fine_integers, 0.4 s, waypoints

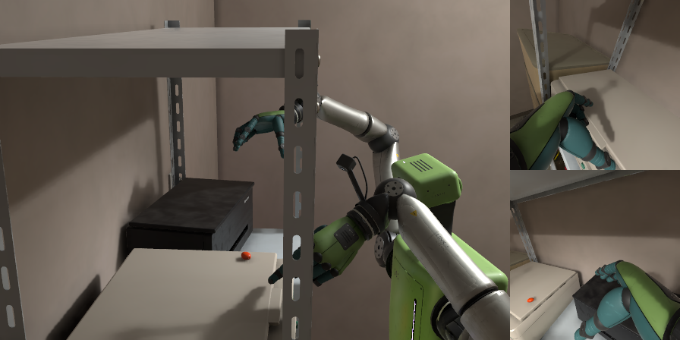R 437 -186 318, 25 69 -68, 96 -9 27, 96, tips 15 -12 123, 21 106 124, 4 106 125, -13 107 122, -28 104 102. L 458 275 215, 65 -40 -64, -53 -85 -1, 71, tips 15 12 123, 16 -105 124, 6 -44 79, -10 -39 71, -22 -38 65. Camera 630 1161 640, -13 -96 -27, -99 13 -1
43727,-18591,31796,-18216,-18633,-10453,9600,1492,-1201,12307,2113,10562,12425,393,10631,12533,-1256,10666,12164,-2813,10435,10223,45769,27536,21527,25529,-7447,11980,7145,1514,1220,12302,1567,-10493,12402,609,-4357,7909,-1022,-3929,7131,-2178,-3841,6531

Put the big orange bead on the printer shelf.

43067,-19010,32298,-18215,-18628,-10449,9600,1492,-1200,12307,2112,10562,12425,393,10631,12533,-1256,10666,12164,-2813,10435,10223,45852,26794,21518,25458,-7822,11791,5854,1513,130,12398,1460,-9390,12501,609,-4357,7409,-1022,-4029,6631,-2078,-3941,5931
